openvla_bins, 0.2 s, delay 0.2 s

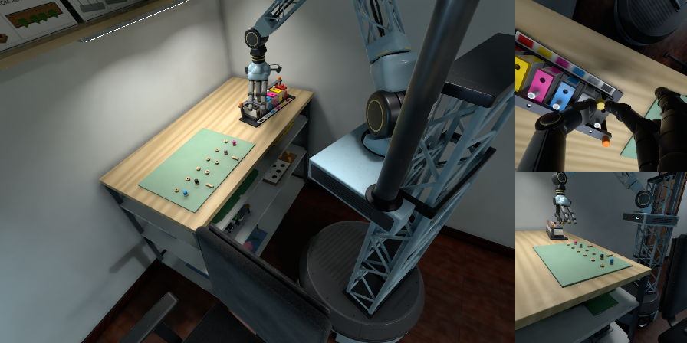R 19 -359 1299, 8 75 65, -21 65 -73, 11, tips 0 -19 175, 30 99 175, 0 16 177, -30 106 172. Base. Camera 1606, -9 -71 -70

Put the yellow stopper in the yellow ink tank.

148 102 147 128 128 128 0 128 128 128 128 127 128 128 128 128 128 128 128 128 128 128
